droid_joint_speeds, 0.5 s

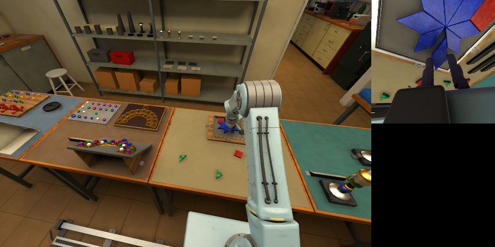R joints -11 48 -8 91 -14 40 -46, 652 30 59, 13 -14 -98, 69 -70 19, 27. Torso joints 533. Base. Camera 21 198 703, 70 12 -71, 17 -99 0

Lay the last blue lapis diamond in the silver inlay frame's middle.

[0.00, 0.02, 0.00, -0.02, -0.01, 0.00, -0.01, 1.00, 0.000, 0.000, 0.000, 0.000]
